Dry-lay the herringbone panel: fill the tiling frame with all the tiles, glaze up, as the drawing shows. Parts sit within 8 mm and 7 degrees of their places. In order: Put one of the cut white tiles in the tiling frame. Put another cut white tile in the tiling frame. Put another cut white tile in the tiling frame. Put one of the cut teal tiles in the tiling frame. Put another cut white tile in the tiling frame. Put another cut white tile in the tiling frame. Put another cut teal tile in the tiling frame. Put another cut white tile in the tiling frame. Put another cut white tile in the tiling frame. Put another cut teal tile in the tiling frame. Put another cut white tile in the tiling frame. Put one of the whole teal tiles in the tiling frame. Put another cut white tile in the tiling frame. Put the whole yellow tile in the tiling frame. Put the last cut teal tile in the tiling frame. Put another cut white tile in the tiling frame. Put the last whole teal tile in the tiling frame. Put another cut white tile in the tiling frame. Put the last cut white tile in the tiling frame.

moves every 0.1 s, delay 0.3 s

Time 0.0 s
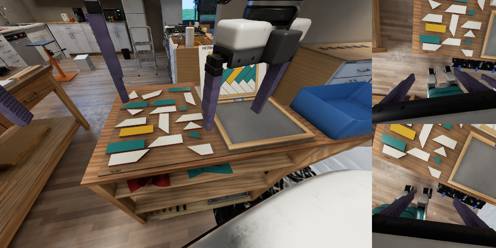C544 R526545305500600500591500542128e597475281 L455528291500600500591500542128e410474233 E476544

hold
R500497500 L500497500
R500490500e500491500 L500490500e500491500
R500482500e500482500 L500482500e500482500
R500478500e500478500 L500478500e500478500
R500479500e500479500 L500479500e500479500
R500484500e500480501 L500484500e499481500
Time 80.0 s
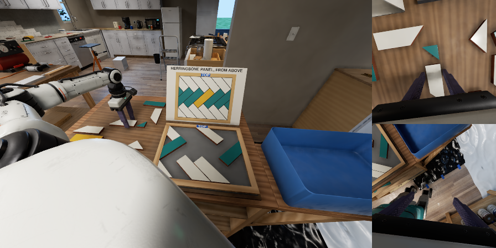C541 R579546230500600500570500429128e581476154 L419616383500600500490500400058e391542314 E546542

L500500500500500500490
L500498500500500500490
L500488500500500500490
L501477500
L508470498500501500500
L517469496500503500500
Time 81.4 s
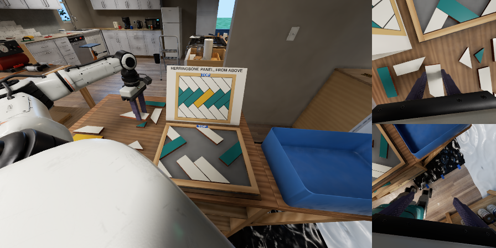C541 R579546230500600500570500429128e581476155 L444599377499600500476500403047e396538320 E546542

L561499485500510499500e536483524
L561499485500510500500e540480523
L561499485500510500500
L561500485500511499500
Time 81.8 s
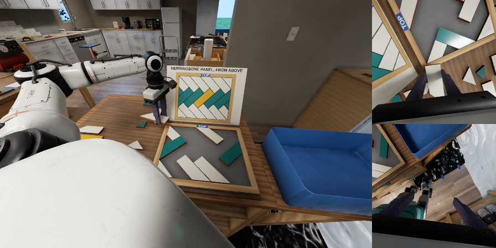C541 R579546230500600500570500429128e581476155 L471598371500600500461500408047e408532331 E546542

L561500485500511499500
L560499486500510499500
L561499486500510499500e555491508
L561500486500510499500e557493504
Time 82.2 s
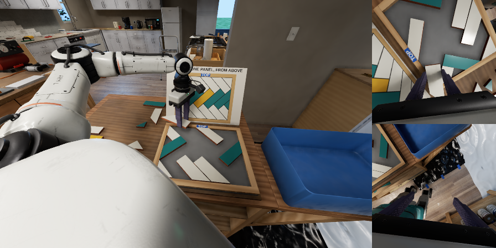C541 R579546230500600500570500429128e581476155 L498598364499600500447500415047e427525341 E546542

L560504485500510499500e557497500
L557511485500510500500
L551516488501509499500
L544519490501507499500
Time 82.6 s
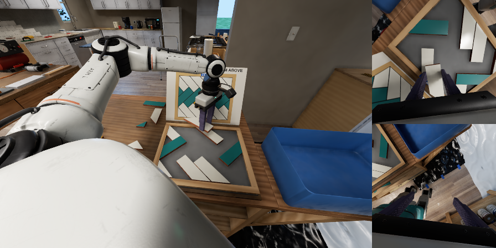C542 R579546230500600500570500429128e581476154 L524598358500600499434499424047e451521345 E546542

L531517493501505499500
L519512496501503499500
L509506499500502499500
hold
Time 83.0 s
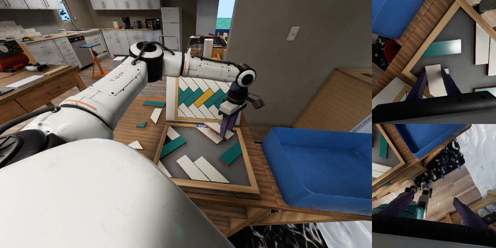C541 R579546230500600500570500429128e581476154 L547605352499600499425499434047e474524342 E546542

hold
hold
L498501501
L498504501501499501500
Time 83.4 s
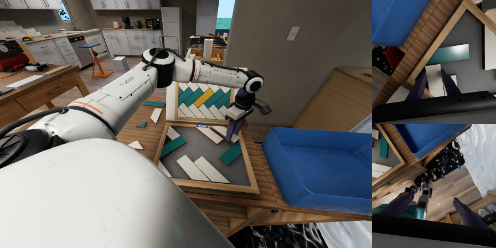C542 R579546230500600500570500429128e581476154 L552608351500600499423500436047e479527341 E546542

L499506500
L500507500
L500507500
L500506500
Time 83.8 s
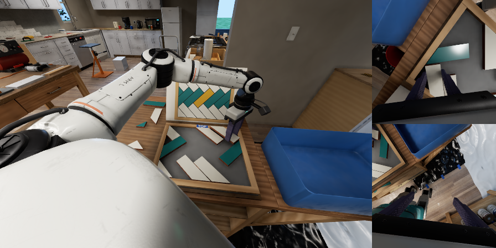C541 R579546230500600500570500429128e581476154 L552609352500600500423500436047e479527341 E546542

L500504500
L500503500
hold
hold
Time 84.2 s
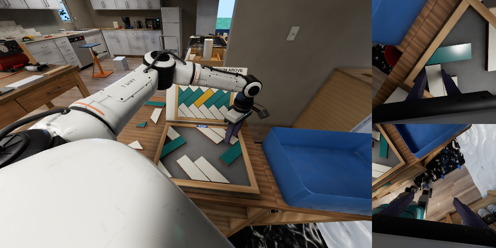C542 R579546230500600500570500429128e581476154 L552612351500600500423500436047e479529341 E546542

L500500500499500500510
L500500500500500500506
hold
hold
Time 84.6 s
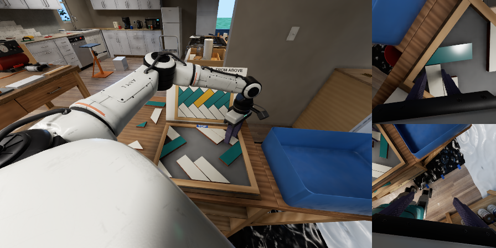C541 R579546230500600500570500429128e581476154 L552613352500600500423500436047e480529341 E546542

L500499500
L500493500e498494500
L498485500e497489500
L491481500500498500500
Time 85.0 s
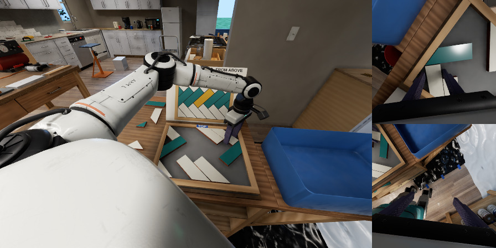C541 R579546230500600500570500429128e581476154 L552613352500600500423500436056e480529341 E546542

L482480499499496500504
L467482499499494500500
L453488498500491500500
L443492497500489500500e442493507
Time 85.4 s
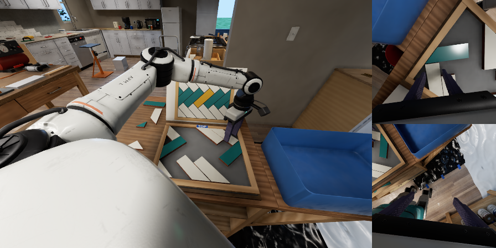C541 R579546230500600500570500429128e581476155 L550608351500600500424500435053e477526342 E546542

L437495496500488500500e438494502
L435498496499487501500
L434500496499487501500
L434500497499487501500
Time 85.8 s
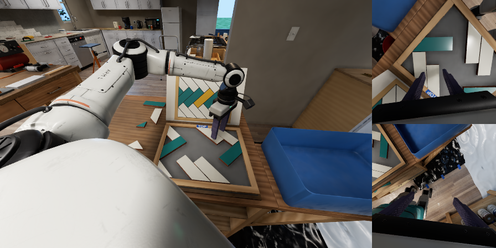C542 R579546230500600500570500429128e581476154 L532602350501600500433501426057e457522345 E546542

L433500497499487501500
L433500497500487501500
L434501497500487501500
L434501497499487501500
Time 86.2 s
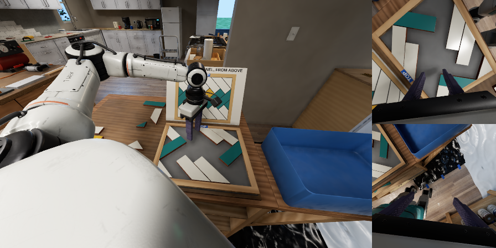C542 R579546230500600500570500429128e581476154 L504601348501600500448501414057e429524341 E546542

L433501497499487502500
L434505497500488502500e457531451
L437511497500488501500
L443519497499489501500
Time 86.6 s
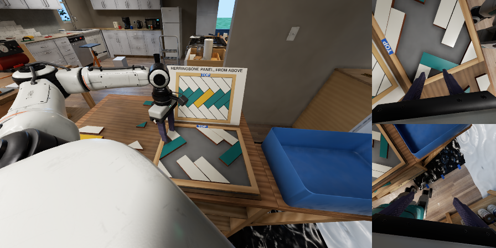C541 R579546230500600500570500429128e581476154 L475601347502600500466501406057e402535326 E546542

L451523498500491502500
L465520499500494502500
L478514499500496501500e494507482
L489507500
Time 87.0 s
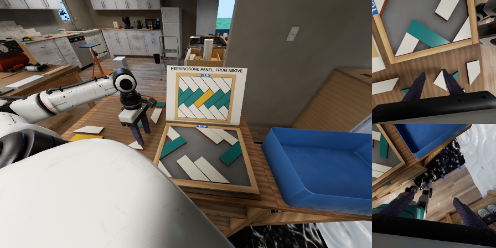C541 R579546230500600500570500429128e581476155 L449606345501600500483500401057e386547304 E546542

hold
hold
L500500500
L500501500
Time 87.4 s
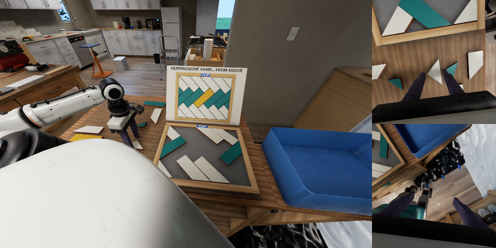C541 R579546230500600500570500429128e581476154 L438612344500600500490500401057e382550294 E546542

L500503500500499500500
L500506500
L500507500
L500506500500500500460
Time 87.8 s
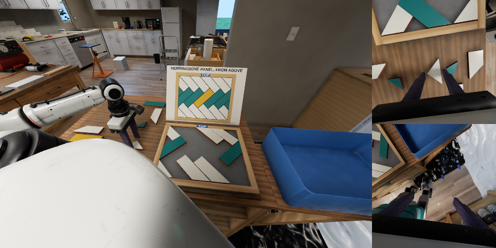C541 R579546230500600500570500429128e581476154 L438612344500600500490500400057e382550294 E546542

L500504500500500500460
L500502500500500500460
L500500500500500500460
L500500500500500500490
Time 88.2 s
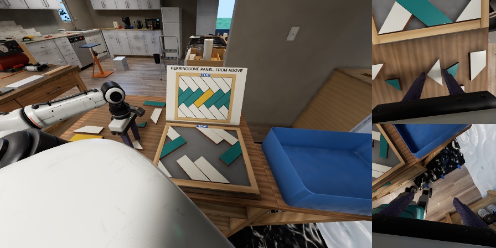C541 R579546230500600500570500429128e581476154 L438615344500600500491500400057e382550294 E546542

L500500500500500500490
L500498500500500500490
L500489500
L501479501
L508473502500502500500e504500510
L518472503500504500500
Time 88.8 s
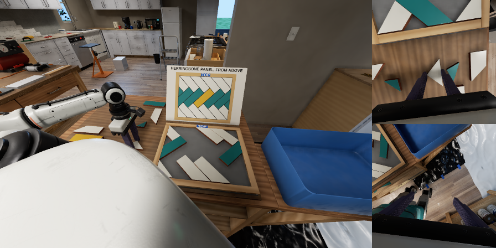C541 R579546230500600500570500429128e581476154 L438615344500600500491500400046e382549294 E546542

L532477504500506500500
L544483506500508500500
L554489508500510500500
L559493508500511500500
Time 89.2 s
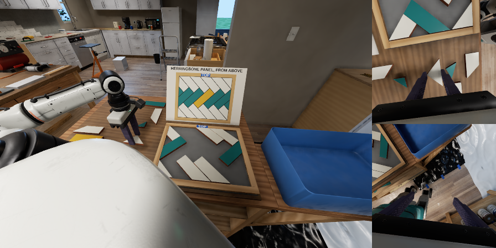C541 R579546230500600500570500429128e581476155 L443603345500600500487500401046e385547303 E546542

L561497508500511500500
L562499509500511499500
L562500509500511499500
L562501509500512499500e555476532
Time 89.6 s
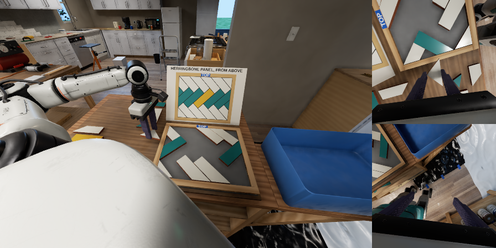C541 R579546230500600500570500429128e581476154 L463599348499600500474500403046e395539319 E546542

L563500509500512498500e557478526
L562499510500511498500e558483520
L562501509500511499500e559488515
L562501510501512499500
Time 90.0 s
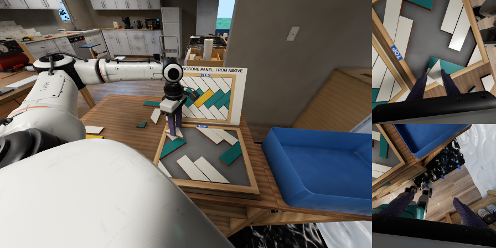C542 R579546230500600500570500429128e581476154 L490599352498600499458499409046e418528337 E546542

L562500510501512499500
L562500510501511499500
L561505510501511499500
L559510510500511499500e561508491
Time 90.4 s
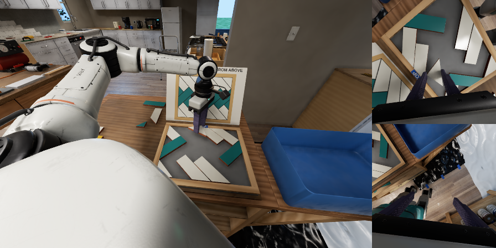C542 R579545230500600500570500429128e581476154 L517599356499600499443499418046e445521344 E546542

L553514509500510499500e554512487
L544517508501509498500e547513486
L531516507502506499500e533513487
L519511506501504499500e522511491
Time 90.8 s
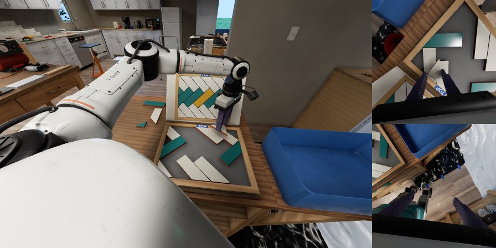C541 R579546230500600500570500429128e581476154 L544601360499600499430498429046e472524343 E546542

L509506504
hold
hold
hold
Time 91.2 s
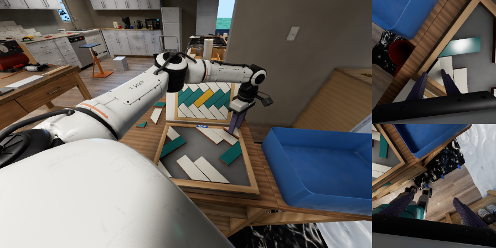C541 R579546230500600500570500429128e581476155 L558607362499600499423499436046e489529337 E546542

hold
L499501501
L499504502
L499506501
L500507500
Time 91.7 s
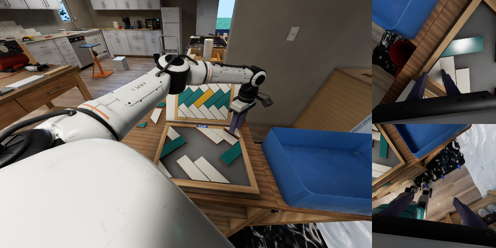C541 R579546230500600500570500429128e581476154 L559608362500600500423500436046e489530337 E546542

L500506500
L500504500
L500502500
hold
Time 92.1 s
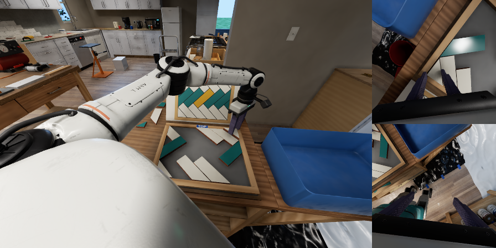C542 R579546230500600500570500429128e581476154 L559610363500600500423500436046e489531337 E546542

hold
hold
L500500500500500500510
L500500500500500500507
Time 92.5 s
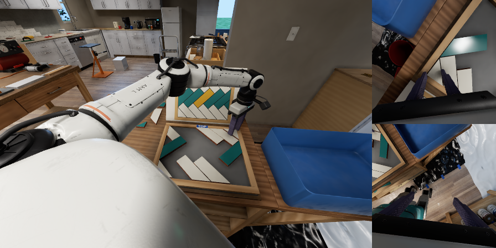C541 R579546230500600500570500429128e581476154 L559611363500600500423500436046e489532337 E546542

hold
hold
L495496500500498500500
L488490501500495500500
L476485504500491500500
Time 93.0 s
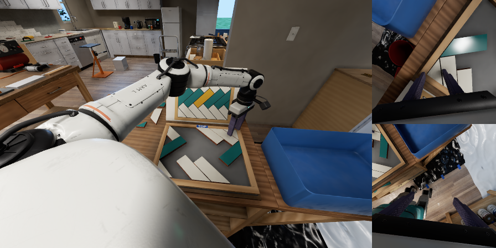C541 R579546230500600500570500429128e581476155 L559611363500600500423500436053e489532337 E546542

L462483506500486500500
L450484507500481500491e449483515
L443488508500479500500e444486512
L439491508499478501500e441490507
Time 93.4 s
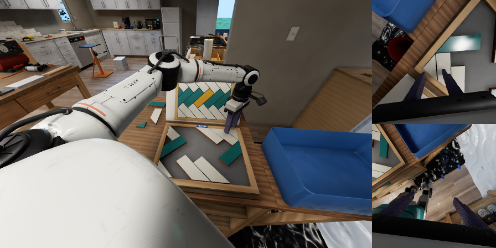C541 R579546230500600500570500429128e581476155 L551607364500600500430500429053e483529340 E546542

L438495508499477501500
L438497508499477501500
L437499508499477501500
L438500509500477501500
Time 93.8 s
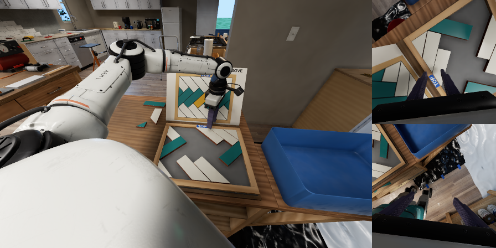C541 R579546230500600500570500429128e581476154 L526601367501600500455501410044e458523345 E546542

L439501508500477501500
L439500508499477501500
L439500508499477500500
L439500508500477500500
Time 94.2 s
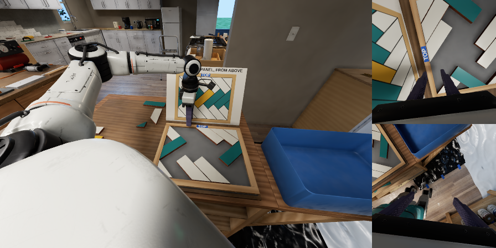C541 R579546230500600500570500429128e581476154 L499601370500600500489500401044e433525342 E546542

L438500509500477501500
L439503508500478501500
L441509508500478501500
L445516508500479501500
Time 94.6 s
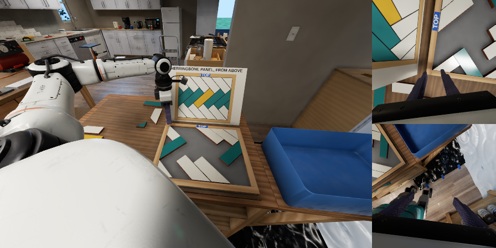C541 R579546230500600500570500429128e581476154 L473601374501600500524500403044e412531333 E546542

L451522507500482501500e482513480
L462521505500486501500e487512485
L475516503500491501500
L486510502500495500500
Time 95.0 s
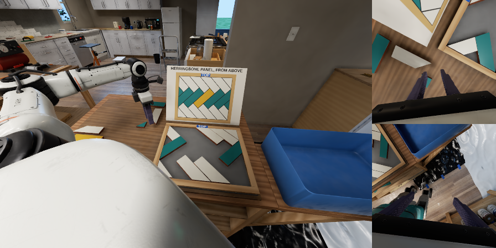C541 R579546230500600500570500429128e581476154 L448606377500600500554500416044e398537322 E546542

L494505501
hold
hold
hold
